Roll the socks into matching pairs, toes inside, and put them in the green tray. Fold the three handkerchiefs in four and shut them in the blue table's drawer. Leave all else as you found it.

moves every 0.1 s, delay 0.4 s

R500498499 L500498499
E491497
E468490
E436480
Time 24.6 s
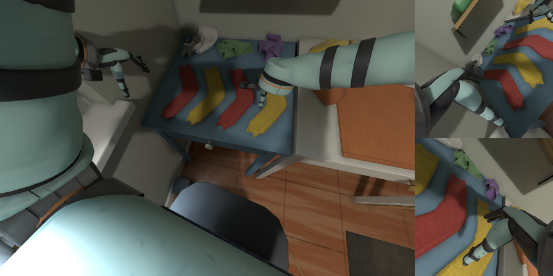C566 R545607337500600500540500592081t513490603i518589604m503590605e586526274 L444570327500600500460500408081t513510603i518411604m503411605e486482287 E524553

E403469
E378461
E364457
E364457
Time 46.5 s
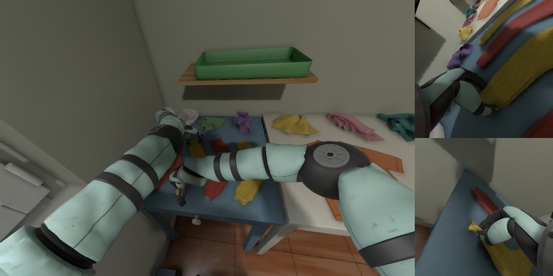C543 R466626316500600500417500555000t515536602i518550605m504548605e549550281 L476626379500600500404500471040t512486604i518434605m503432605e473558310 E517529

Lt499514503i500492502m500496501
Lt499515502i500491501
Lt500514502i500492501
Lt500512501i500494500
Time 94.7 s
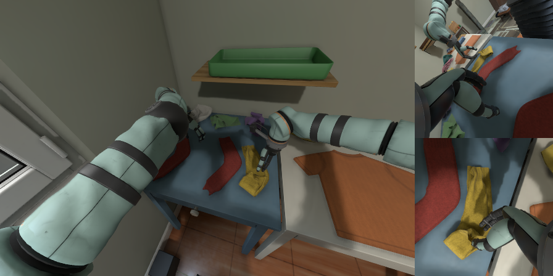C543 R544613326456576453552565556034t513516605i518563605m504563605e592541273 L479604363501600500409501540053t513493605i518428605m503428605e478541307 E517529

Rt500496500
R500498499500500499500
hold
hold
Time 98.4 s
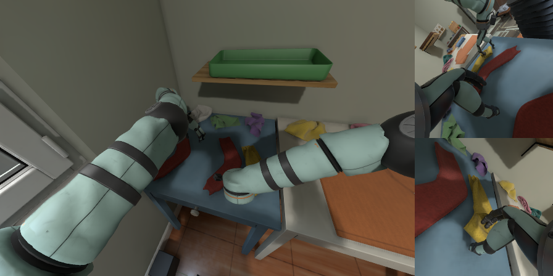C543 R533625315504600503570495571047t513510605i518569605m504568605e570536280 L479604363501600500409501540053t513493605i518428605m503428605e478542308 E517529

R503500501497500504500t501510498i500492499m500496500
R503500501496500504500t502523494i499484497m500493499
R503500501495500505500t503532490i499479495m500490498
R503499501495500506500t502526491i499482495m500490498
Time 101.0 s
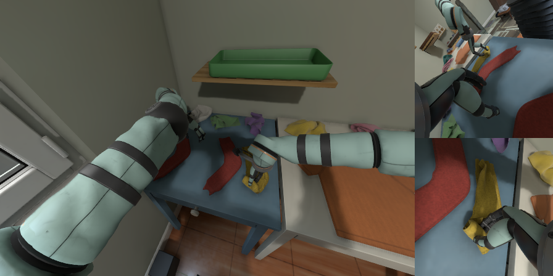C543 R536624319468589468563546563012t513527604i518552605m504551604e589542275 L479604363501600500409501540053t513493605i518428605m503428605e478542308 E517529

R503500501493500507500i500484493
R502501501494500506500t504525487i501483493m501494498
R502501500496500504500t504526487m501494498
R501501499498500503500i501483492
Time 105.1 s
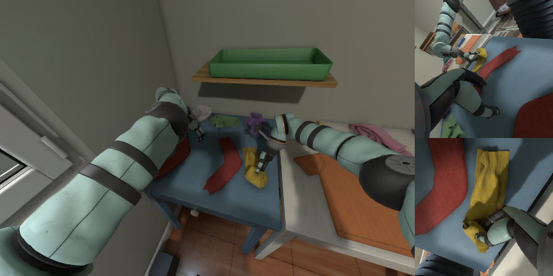C543 R543619327442543430527590533001t514532604i517546604m504544603e577557279 L479604363501600500409500540053t513493605i518428605m503428605e478542307 E517529

hold
R500498498501500499500
hold
hold
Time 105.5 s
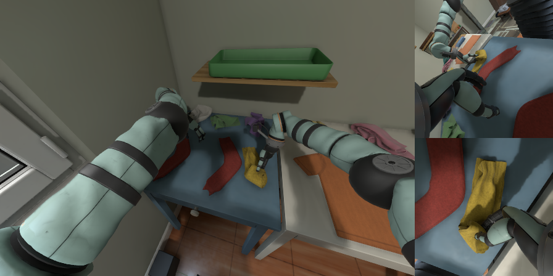C543 R545621330447549430529587539001t514532604i517546604m504545603e574558279 L479604363501600500409501540053t513493605i518428605m503428605e478542307 E517529

hold
hold
R500498496
R500498495
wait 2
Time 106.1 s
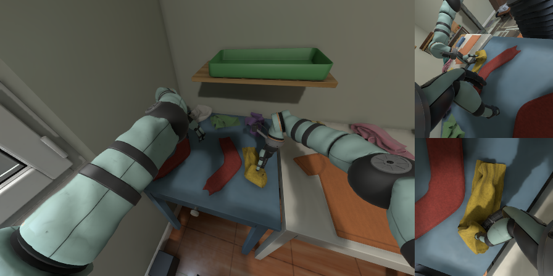C543 R545621330448550431530586540001t514532604i517546604m504545603e573557279 L479604363501600500409501540053t513493605i518428605m503428605e478542307 E517529

hold
R500498497502500499500
R500498497504500497500t503529485
R500497497507500495500t502523490i500486494m500495498
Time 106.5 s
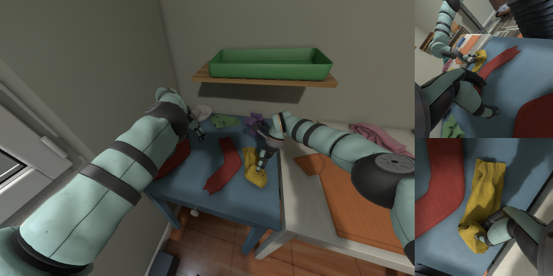C543 R545621330448550431530586540001t514532604i517546604m504545603e575557279 L479604363501600500409501540053t513493605i518428605m503428605e478542307 E517529

R500497497510500493500t500509497i500496498m500501500
R500498497512500491500t499498500i500502500m499504501
R500498497513500490500t498497500i498503500m499505501
R500498498514500489500t498494500i499504500m499506501
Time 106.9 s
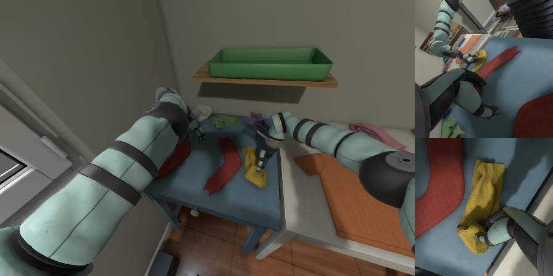C543 R545621330450555433533584544001t514532604i517547605m504545603e577556279 L479604363501600500409501540053t513493605i518428605m503428605e478542307 E517529

R500498499514500490500t499494500i499504500m500505501
R499498498513500491500t499495500i500504500
R500499498512500491500t500497500m500503500
R500499498513500490500
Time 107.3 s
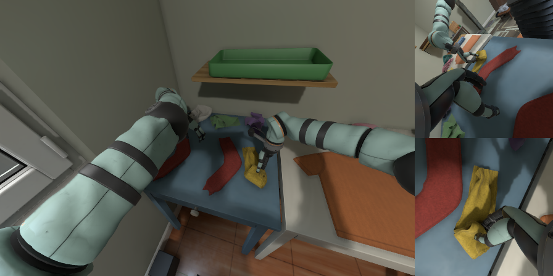C543 R545621330459573445544568558007t513530604i518549605m503549605e585549276 L479604363501600500409501540053t513493605i518428605m503428605e478542307 E517529

R500498499514500489500t500498500i500502500m500502500
R499499498514500489500
R499499498513500490500t500497500i500503500m500502500
R499499499512500491500
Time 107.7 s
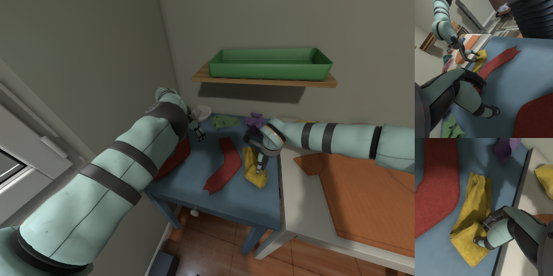C543 R545622330473589464553545571017t512524604i518554605m503554605e589542275 L479604363501600500409501540053t513493605i518428605m503428605e478542307 E517529

R499499499511500492500t500497500i500503500m500503500
R500499498508500494500
R500499498505500496500t501497500i500503500m500503500
R500498499500500500500t501497500i500503500m500503500
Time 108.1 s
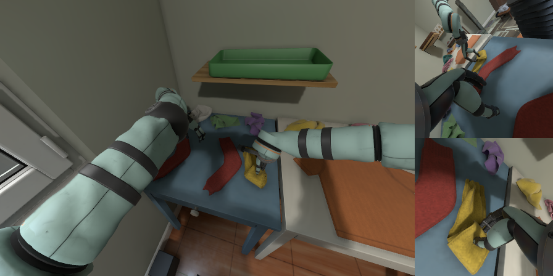C543 R546622331486597481558524578021t512522604i518556605m503556605e588539275 L479604363501600500409501540053t513493605i518428605m503428605e478542308 E517529

R500495499494500504500t501496500i500503500m500503500
R501493499490500507500t500494500i500504500m500505500
R501492499489500509500t500497500m500503500
R500492499491500508500t500495500i500506500m500506500
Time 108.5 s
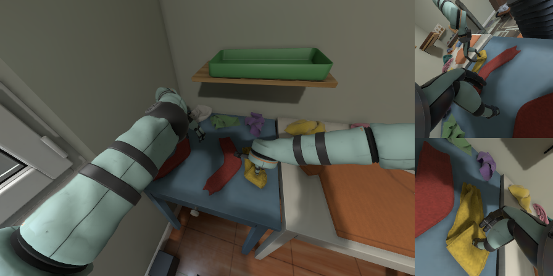C543 R546622331492599490560513579028t513519604i518560605m503559605e585537276 L479604363501600500409501540053t513493605i518428605m503428605e478542308 E517529

R499492498495499504500t500498500i500503500m500503500
R498493497500500500500t500493500i500507500m500507500
R497493495504500497500t500498500i500502500m500502500
R497494494506500495500t500493500i500506500m500506500
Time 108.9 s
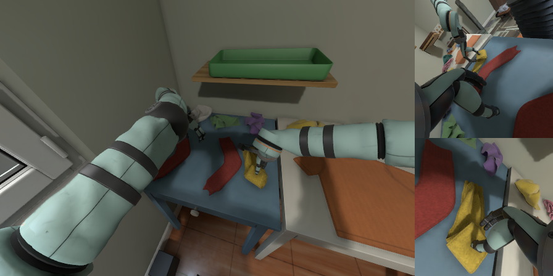C543 R546620330482596477557529577036t513515604i518563605m503563605e588537275 L479604363501600500409501540053t513493605i518428605m503428605e478542307 E517529

R497495494507500494500t500498500i500501500m500501500
R497496495506500495500t500493500i500506500m500506500
R498497496505500497500
hold
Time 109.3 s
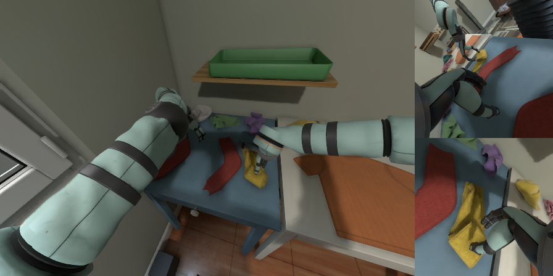C543 R545617329484596478557527577046t513511604i518569605m503569605e588536274 L479604363501600500409501540053t513493605i518428605m503428605e478542307 E517529

hold
hold
hold
hold
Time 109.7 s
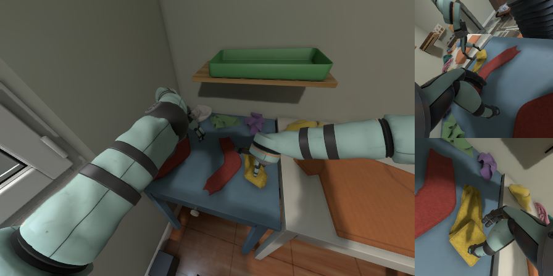C543 R544616328489599487559517579058t512504604i518574605m503574605e587533274 L479604363501600500409501540053t513493605i518428605m503428605e478542308 E517529

hold
R500499500
R500499501
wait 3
R498498497502501498500t500498500i500502500m500502500
R496499494505503496500
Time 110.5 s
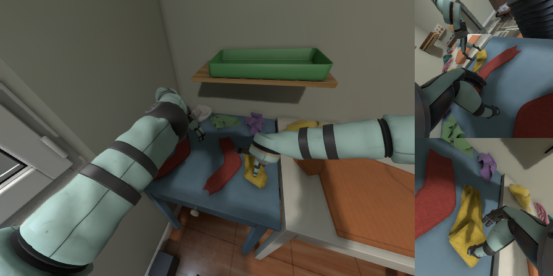C543 R544617329489599486559517579059t512504604i518575605m503575605e586533275 L479604363501600500409501540053t513493605i518428605m503428605e478542307 E517529

R495500491507505494500t500496500i500505500m500505500
R494501490509506492500t500499500i500501500m501501500
R493501490511505491500t500496500i500504500m501504500
R494502491511504490500t500498500i500501500m500501500
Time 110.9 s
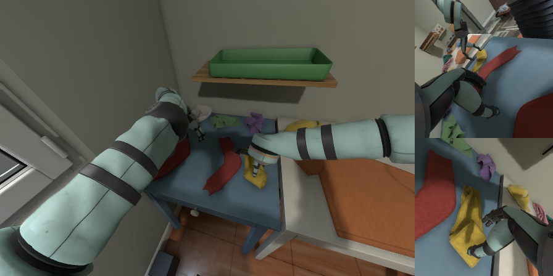C543 R543617328492599490561513578061t512502604i518576605m503576605e584532275 L479604363500600500409500540053t513493605i518428605m503428605e478542307 E517529

R496504494511502490500t500497500i500503500m500503500
R497507495511501490500t500499500i500501500m500501500
R497508496510500490500
R498508497509500491500t500501500i500499500m500499500e479511505
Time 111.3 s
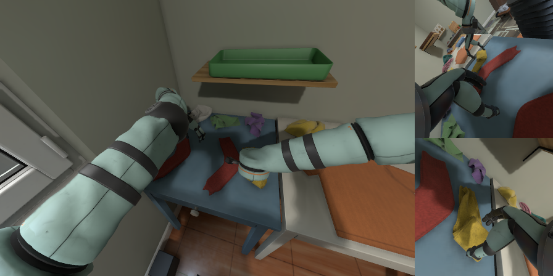C543 R541618325505600506567492574068t512499604i518580605m504580605e576530278 L479604363501600500409501540053t513493605i518428605m503428605e478542308 E517529

R499506498506500494500
R500504498503500497500t500503500i500497500m500497500
Rt500505501i500497501m500499500
R501500499t501511501i500493501m500497500
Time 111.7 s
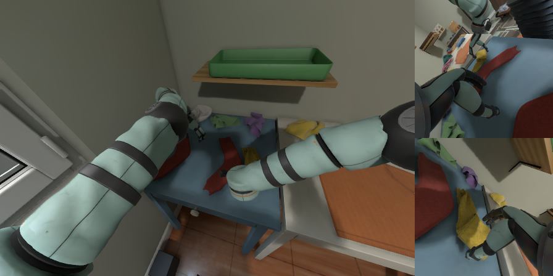C543 R540622324519596521565472571070t512498604i518581605m504581605e565533280 L479604363501600500409501540053t513493605i518428605m503428605e478542308 E517529

R501500500499500501500t500504500i500496500m500496500
Rt500507500i500496500m500497500
R501499499499500502500t500498500i500501500
R501499499498500502500t500503500i500496500m500495500
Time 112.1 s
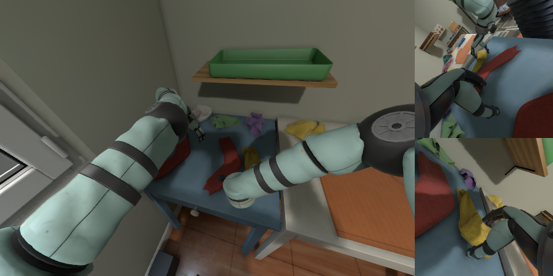C543 R540623324522595523564468570062t513503605i518577606m504578605e563534280 L479604363501600500409501540053t513493605i518428605m503428605e478542308 E517529

R501499500498500502500t500503500i500497500
R501499500498500502500t500503500i500495500m500495500
R501499500497500503500t500503500i500496500m500495500
R502498500495500505500t500503500i500494500m500495500
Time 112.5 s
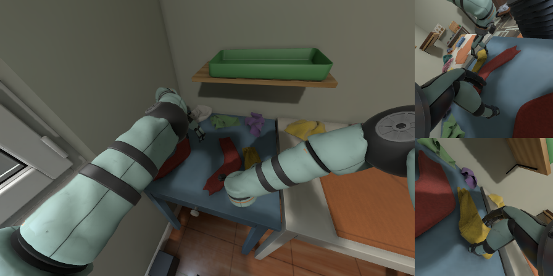C543 R540624324520596522565471570056t513507605i518574606m504576605e564534280 L479604363501600500409501540053t513493605i518428605m503428605e478542308 E517529

R502498501492500507500i500496500m500495500
R503498502491500509500t500506500i500495500m500495500
R503498502490500510500t500504500i500494500m500495500
R503498501490500510500t500504500i500494500m500495500
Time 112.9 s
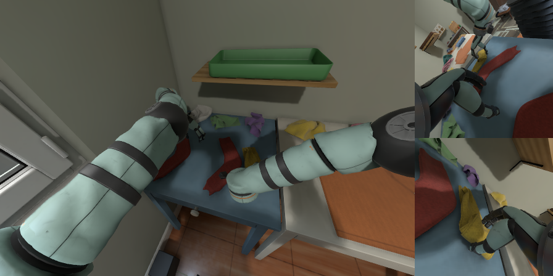C543 R541624324515598516566478572046t513510605i518568606m504568605e568535280 L479604363501600500409501540053t513493605i518428605m503428605e478542308 E517529

R502498501493500508500t500504500i500494500m500495500
R502498500495500505500t500505500m500495500
Rt500505500
Rt501512498i500491498m500496499
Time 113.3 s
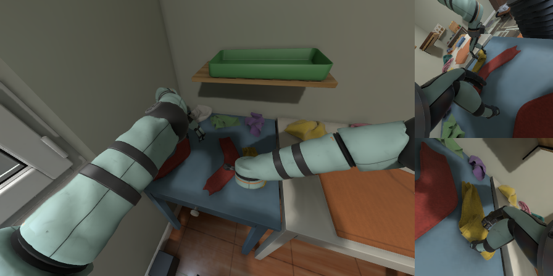C543 R541624325501600501568499574035t513515605i518562606m504563605e577535278 L479604363501600500409501540053t513493605i518428605m503428605e478542308 E517529

Rt502522493i499483495m500492497
Rt502521493m500492497
Rt500509497i500492498m500495499
Rt500503499i500495499m500499500
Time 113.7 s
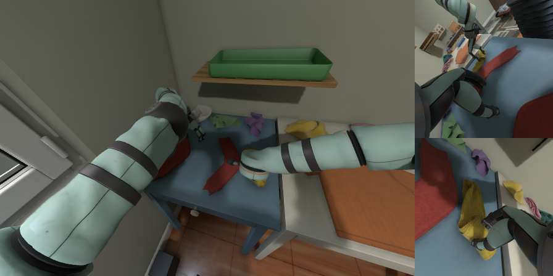C543 R541624325496600496568505573025t513521605i518557606m504558605e580536277 L479604363501600500409501540053t513493605i518428605m503428605e478542308 E517529

Rt500501500i500496499m500500501
R500499499499500501500t500501500i500497500
Rt500495502i500503501m500502502
R500498500498500502500t500498501i500502501m500501501
R500498500497500502500t501509498i500495498m500497499
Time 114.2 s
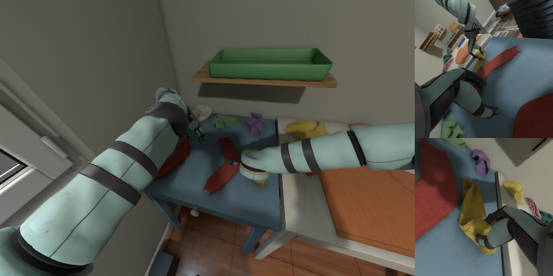C543 R541624325496600496568505573010t513529603i517550604m504553604e580536277 L479604363501600500409501540053t513493605i518428605m503428605e478542308 E517529

R500498497498500502500t502520493i500487495m500493497
R499497494499499502500t502519493
R496497490499498501500t501514495i499491497m500496499
R494496485498497501500t501511496i499492497m500498499
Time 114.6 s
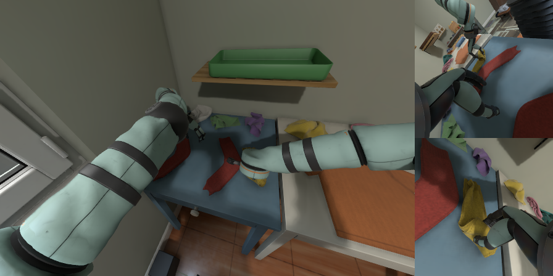C543 R541623325494600494567509573016t513525604i517552605m504554605e581536277 L479604363501600500409501540053t513493605i518428605m503428605e478542308 E517529

R494496482498497501500t501509497i499493498
R494496483498497502500t500507498i500494498m500498499
R493497483498496502500t500505499i500495499m500499500
R493497482497495503500t500503499i500496499
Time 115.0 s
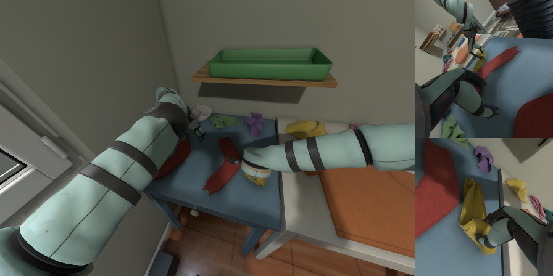C543 R540623323492599492566511574008t513530603i518550604m504551604e582536277 L479604363501600500409501540053t513493605i518428605m503428605e478542308 E517529

R494497484496495503500t500502500i500497500m500500501
R495498487495496503500t500502500i500498500
R497498491494496504500t500501500
R499498496493496505500
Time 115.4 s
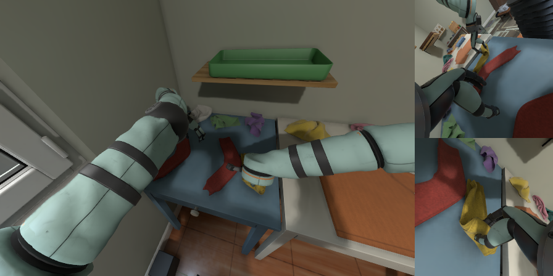C543 R537622315490599488561516578009t513529604i518550605m503551604e584534276 L479604363501600500409501540053t513493605i518428605m503428605e478542308 E517529

R500497500492496506500
R501497502490496507500
R502497503489497507500t500502500i500499500
R502497504488497507500t500501500
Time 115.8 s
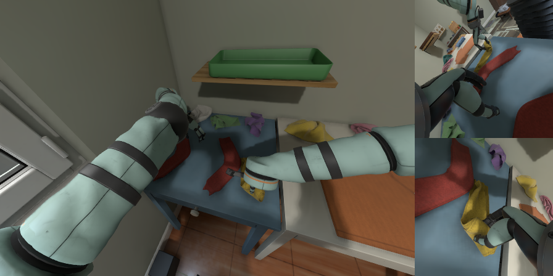C543 R535622310486597479555525580011t513527604i518550606m503552605e587534274 L479604363501600500409501540053t513493605i518428605m503428605e478542308 E517529

R502497504487497507500
R502497505487497508500m500499500
R502498505487497508500
R501498504488497507500
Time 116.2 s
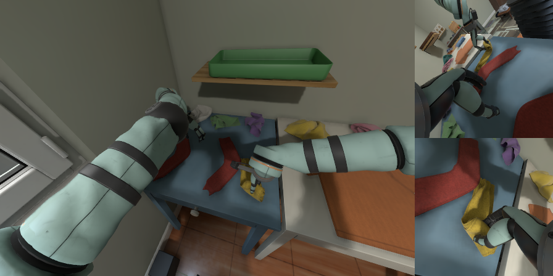C543 R535621311478590463547543577012t513527605i518550606m503552605e591537273 L479604363501600500409501540053t513493605i518428605m503428605e478542308 E517529

R501499505488497507500
R501500506487496507500
R502501507485496507500
R501501508485496507500
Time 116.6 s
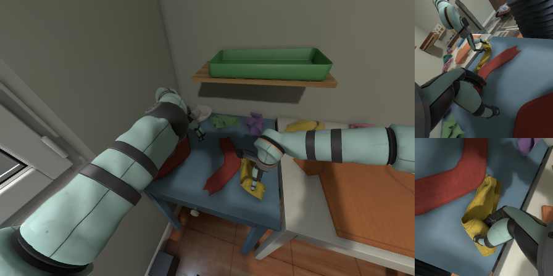C543 R536620313470578445537562569012t513527605i518550606m503551605e591541274 L479604363501600500409500540053t513493605i518428605m503428605e478542308 E517529

R501501508486496507500
R501501507487496506500
R500499505490497505500
R500499502494498503500e480517504
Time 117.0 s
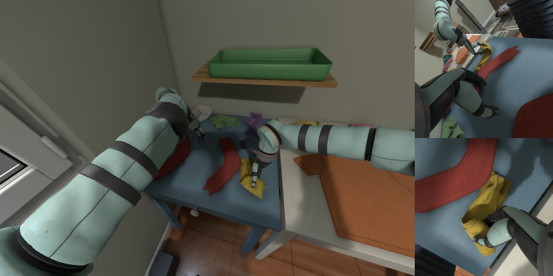C543 R536620315467563430528577557012t513527605i518550606m503551605e586546276 L479604363500600500409500540053t513493605i518428605m503428605e478542308 E517529

hold
hold
R500498498500500500500
R500498498
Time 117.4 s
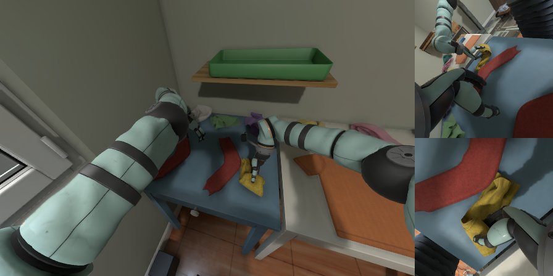C543 R536620319466544417516590540012t513527605i518550606m503551605e574555280 L479604363501600500409501540053t513493605i518428605m503428605e478542307 E517529

hold
R501498498502500499500
R501498498505500498500t500501500i500501500m500501500
R501498499509500496500t500499500i500503500m500502500
